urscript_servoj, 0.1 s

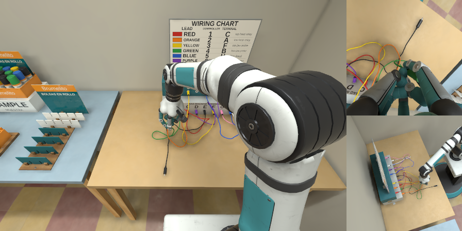R joints -21 13 104 6 65 -43, 506 200 1013, -7 8 -99, 48 88 4, 16, tips 0 25 105, 11 -6 148, 11 7 146, 4 -10 125, 23 10 79. Torso joints 608. Base. Head 0 45. Camera 23 188 1557, 71 0 -71, 0 -100 0
servoj([-0.3689, 0.2249, 1.8125, 0.1105, 1.1422, -0.7548])
rq_move(229)
set_thumb([0.000, 0.025, 0.105])
set_index([0.011, -0.006, 0.148])
set_middle([0.011, 0.007, 0.146])
set_ring([0.004, -0.010, 0.125])
set_little([0.023, 0.010, 0.079])
set_torso([0.608])
set_base([0.000, 0.000, 0.0000])
set_head([0.0011, 0.7846])

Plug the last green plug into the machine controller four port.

servoj([-0.3724, 0.2335, 1.8125, 0.1002, 1.1536, -0.9472])
rq_move(217)
set_thumb([0.000, 0.028, 0.099])
set_index([0.010, -0.002, 0.147])
set_middle([0.011, 0.004, 0.145])
set_ring([0.012, -0.017, 0.113])
set_little([0.021, 0.007, 0.092])
